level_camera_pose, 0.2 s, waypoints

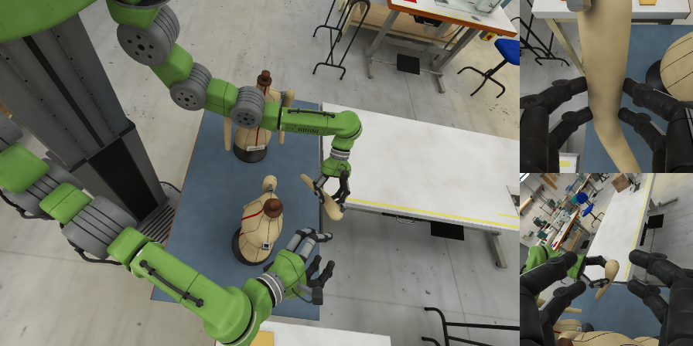R 229 565 118, 80 30 52, 24 64 -73, 53, tips 18 -37 146, 18 31 146, -18 32 146, -18 -32 146. L 351 764 331, -2 77 -64, -99 5 9, 31, tips 19 22 145, 18 -25 146, -18 -21 145, -18 21 145. Base. Camera 1049, 13 87 47, 99 -15 0
R557641280580530552524564427053t500500500i500500500m500500500r500500500 L588691333498577436401505509031t500500500i500500500m500500500r500500500 B500500500

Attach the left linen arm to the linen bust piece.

R561638283578529556533557425058i500505501m500505501r500494501 L585680325489567426401496511016t500468484i500550469m500543474r500457474
